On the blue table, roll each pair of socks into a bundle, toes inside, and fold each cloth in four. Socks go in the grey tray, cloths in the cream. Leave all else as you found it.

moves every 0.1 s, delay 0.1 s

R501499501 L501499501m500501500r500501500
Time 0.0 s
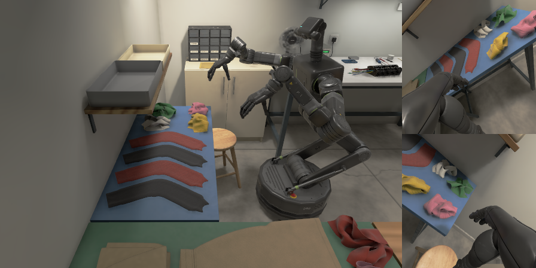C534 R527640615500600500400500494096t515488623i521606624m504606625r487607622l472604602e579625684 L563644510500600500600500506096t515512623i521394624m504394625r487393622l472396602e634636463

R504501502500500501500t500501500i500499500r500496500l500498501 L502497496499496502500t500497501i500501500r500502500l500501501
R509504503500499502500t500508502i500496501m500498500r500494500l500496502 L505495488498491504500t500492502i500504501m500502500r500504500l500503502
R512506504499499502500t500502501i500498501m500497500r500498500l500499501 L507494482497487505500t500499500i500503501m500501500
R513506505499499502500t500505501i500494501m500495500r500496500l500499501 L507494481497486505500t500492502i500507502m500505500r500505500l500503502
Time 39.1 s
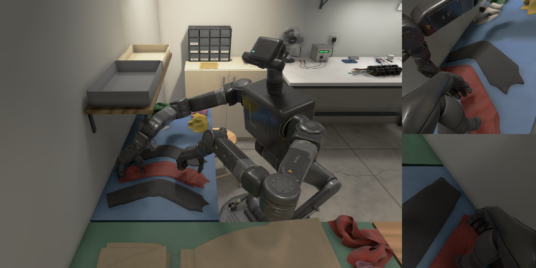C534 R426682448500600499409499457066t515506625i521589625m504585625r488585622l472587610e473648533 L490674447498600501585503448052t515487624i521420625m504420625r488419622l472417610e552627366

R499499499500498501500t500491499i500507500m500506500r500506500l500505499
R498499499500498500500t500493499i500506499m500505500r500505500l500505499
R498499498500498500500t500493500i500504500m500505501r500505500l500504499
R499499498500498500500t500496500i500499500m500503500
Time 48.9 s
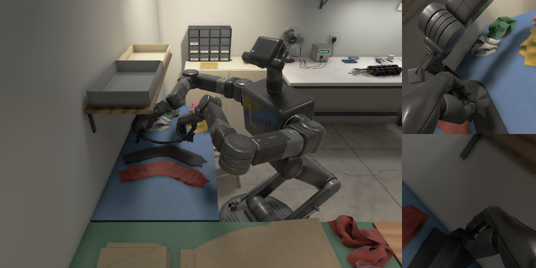C534 R429659490459590484417456466001t516542622i520558625m504557625r488553622l472555609e485629584 L484658487492600505585509448000t515458622i520442625m504443624r488446622l472445610e526614393

R497514502504500492500 L501513503499500499500
R498512495504500492500 L502512496499500499500
R499511490504500492500 L502511491
R498511489504500491500 L502511490500500499500
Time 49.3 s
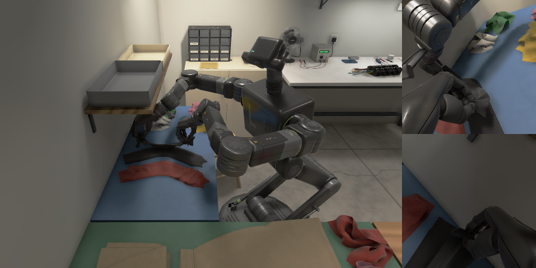C534 R427666491471595488412468464001t516542622i520558625m504557625r488553622l472555609e484629583 L483664487494600503585507448000t515458622i520442625m504443624r488446622l472445610e525617395

R498511490504500491500 L502512491499500499500
R498512492503500491500 L501512492499500499500
R499511493503500493500 L502511493t501493497e503504495
R499510493503500494500 L502511494500500499500
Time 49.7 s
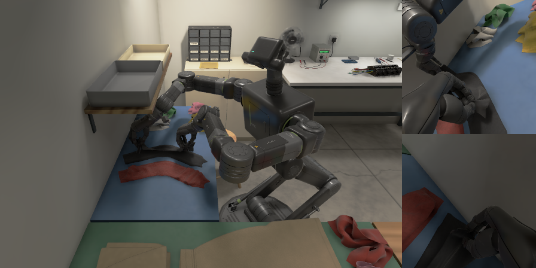C534 R426671487484598493409483463001t516541622i520557625m504557625r488553622l472555609e480629576 L484670483495600503585505448000t515458622i520442625m504443624r488446622l472445610e526621392

R500509493502500495500 L502511494
R500510493502500495500 L502512493499500499500
R499510493502500495500 L503511494
R499509494502500495500 L503510495
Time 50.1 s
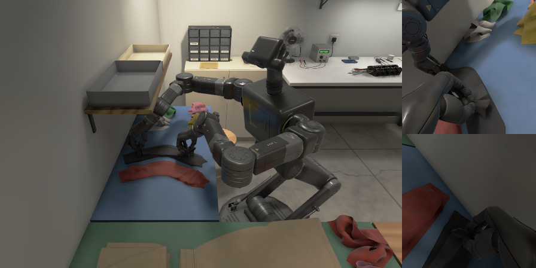C534 R426676484492600497408491462001t516541622i520557625m504557625r488553622l472555609e478629572 L484675481497600502585504448000t516458622i520442625m504443624r488446622l472445610e527623390

R501508496502500496500 L503510496500500499500
R502507497501500498500 L504509497
R503507498 L505509498
R503506498500500499500 L505509499499500500500
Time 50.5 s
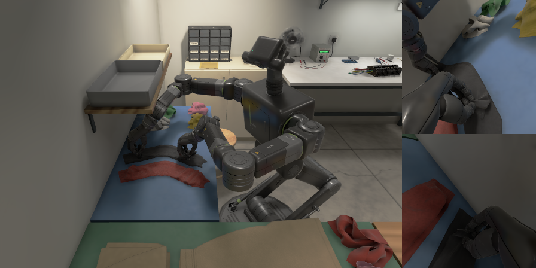C534 R426680483497600499407497462001t516541622i520557625m504557625r488553622l472555609e476630568 L485680479498600502585503448000t516458622i520442625m504443624r488446622l472445610e528626389

L503505499
hold
R501500500
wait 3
L501499499
hold
hold
